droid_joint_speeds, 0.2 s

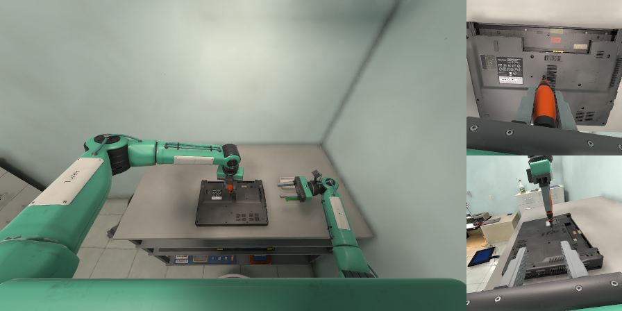R joints 10 18 6 79 -81 99 -90, 525 -229 118, 0 99 -12, 100 1 0, 50. L joints 78 18 -103 92 77 -74 -110, 545 11 126, 0 0 -100, -13 -99 0, 26. Torso joints 768. Base. Head 0 46. Camera 135 -1 760, 69 0 -72, 0 -100 0

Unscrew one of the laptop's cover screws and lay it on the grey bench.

[0.00, 0.00, 0.00, 0.01, 0.00, 0.00, 0.01, 0.55, -0.14, 0.01, 0.19, -0.02, -0.10, -0.16, 2.17, 1.00, -0.002, 0.000, 0.000, 0.00, 0.00, 0.00]
